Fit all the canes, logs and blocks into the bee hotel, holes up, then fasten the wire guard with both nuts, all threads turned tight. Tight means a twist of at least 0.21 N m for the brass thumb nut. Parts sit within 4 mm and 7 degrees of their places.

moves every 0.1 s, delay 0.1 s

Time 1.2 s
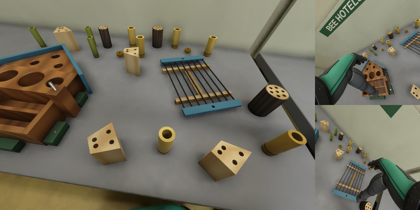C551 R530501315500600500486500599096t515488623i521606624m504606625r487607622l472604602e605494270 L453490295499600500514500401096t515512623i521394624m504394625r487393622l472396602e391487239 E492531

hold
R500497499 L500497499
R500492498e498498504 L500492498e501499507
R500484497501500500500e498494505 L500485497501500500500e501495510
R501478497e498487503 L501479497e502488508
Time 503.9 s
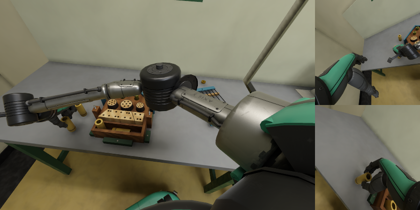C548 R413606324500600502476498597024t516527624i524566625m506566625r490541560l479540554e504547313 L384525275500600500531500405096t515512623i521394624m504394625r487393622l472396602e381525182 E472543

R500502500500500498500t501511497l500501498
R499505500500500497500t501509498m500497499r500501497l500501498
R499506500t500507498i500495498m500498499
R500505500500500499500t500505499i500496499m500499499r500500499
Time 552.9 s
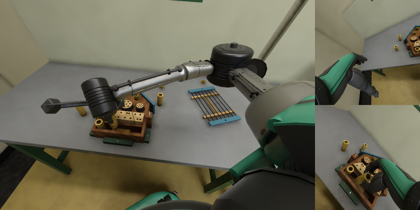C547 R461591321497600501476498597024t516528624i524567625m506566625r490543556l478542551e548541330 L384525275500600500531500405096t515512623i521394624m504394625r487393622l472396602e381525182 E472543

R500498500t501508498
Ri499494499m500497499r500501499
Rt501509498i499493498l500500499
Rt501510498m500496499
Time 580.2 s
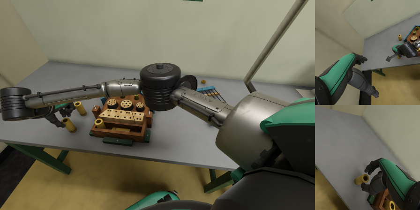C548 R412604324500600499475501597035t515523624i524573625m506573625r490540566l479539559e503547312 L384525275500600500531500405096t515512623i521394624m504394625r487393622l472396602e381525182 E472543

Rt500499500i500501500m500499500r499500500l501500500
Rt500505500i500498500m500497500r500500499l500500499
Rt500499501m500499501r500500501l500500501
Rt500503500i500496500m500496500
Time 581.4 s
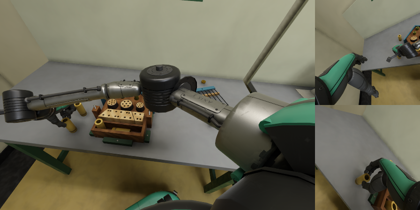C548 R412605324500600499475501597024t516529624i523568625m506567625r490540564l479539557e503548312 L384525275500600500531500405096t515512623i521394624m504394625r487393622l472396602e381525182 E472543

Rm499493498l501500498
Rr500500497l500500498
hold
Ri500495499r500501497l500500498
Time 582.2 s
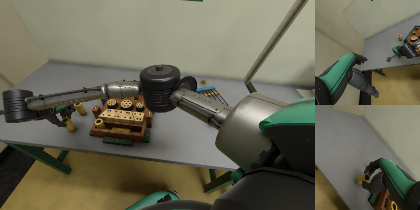C548 R412605324500600499475501597023t515529624i524567625m505567625r490541558l479540552e503548312 L384525275500600500531500405096t515512623i521394624m504394625r487393622l472396602e381525182 E472543

R500494500l500501499
R500485500i499494499r500501499
R501470500r500502499
R501456500
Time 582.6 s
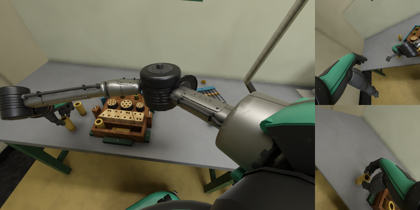C548 R412601324500600499475501597023t515529624i524567625m505567625r490542556l478542551e503547312 L384525275500600500531500405096t515512623i521394624m504394625r487393622l472396602e381525182 E472543

R505444499e504470508
R512441499e510461512
R532454498e525469520
R552473496500500500500e543486527
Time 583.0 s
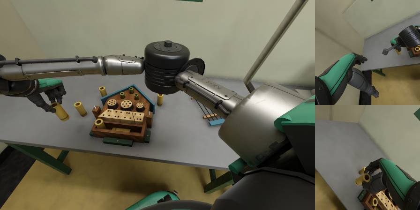C548 R415580324499600500475500597023t515529624i524567625m505567625r490543556l478542551e505536316 L384525275500600500531500405096t515512623i521394624m504394625r487393622l472396602e381525182 E472543

R565488496e555498528
R569496496e559503524
R568501496e558504518
R564505495e555505512
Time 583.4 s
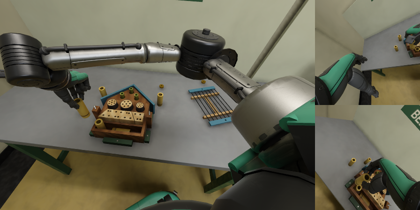C548 R441575322498600500475499597023t515529624i524567625m505567625r490543556l478542551e525533326 L384525275500600500531500405096t515512623i521394624m504394625r487393622l472396602e381525182 E472543

R553511496e548506507
R540516497
R523517498
R510512499
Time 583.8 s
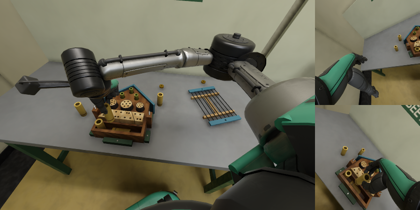C548 R461579321499600500475500597023t515529624i524567625m505567625r490543556l478542551e545535330 L384525275500600500531500405096t515512623i521394624m504394625r487393622l472396602e381525182 E472543

R503508500
R501504500
R500502500
hold
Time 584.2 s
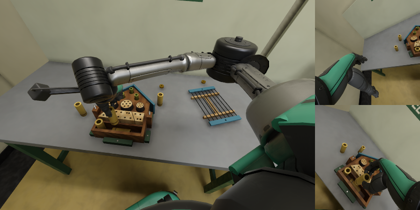C548 R462582321500600499475501597023t515529624i524567625m505567625r490543556l478542551e548537330 L384525275500600500531500405096t515512623i521394624m504394625r487393622l472396602e381525182 E472543

hold
hold
R501502499501500502500
R502505499502500504500
R502509499
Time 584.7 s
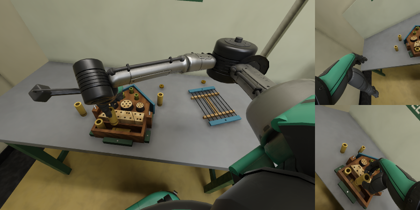C548 R462583321498600500475499597023t515529624i524567625m505567625r490543556l478542551e548538330 L384525275500600500531500405096t515512623i521394624m504394625r487393622l472396602e381525182 E472543

R501511500
R499512500
R497511500
R497508500
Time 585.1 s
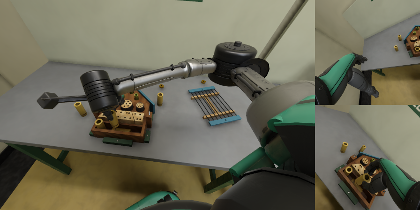C548 R462588321496600501475498597023t515529624i524567625m505567625r490543556l478542551e549540330 L384525275500600500531500405096t515512623i521394624m504394625r487393622l472396602e381525182 E472543

R498504500
hold
R500501500
hold
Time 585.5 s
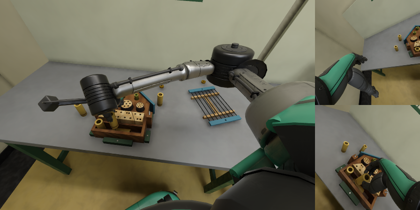C548 R461589321496600501475498597023t515529624i524567625m505567625r490543556l478542551e548541330 L384525275500600500531500405096t515512623i521394624m504394625r487393622l472396602e381525182 E472543

R500500500
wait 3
R500501500
R500503500i499493498m501494498
R501506500
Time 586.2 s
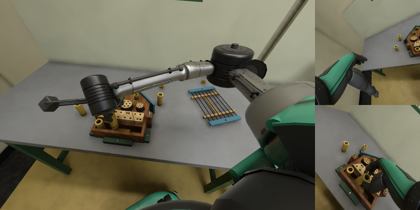C548 R461590321496600501475498597023t515529624i524567625m505567625r490543556l478542551e548541330 L384525275500600500531500405096t515512623i521394624m504394625r487393622l472396602e381525182 E472543

R501507500
R500507500
R500507500501500501500
hold
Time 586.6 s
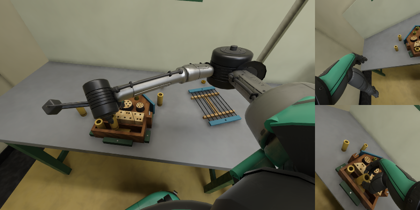C548 R461592321496600501475498597023t515529624i524566625m506567625r490543556l478542551e549543329 L384525275500600500531500405096t515512623i521394624m504394625r487393622l472396602e381525182 E472543

R501502500500500500500
hold
hold
R500504499e499498500
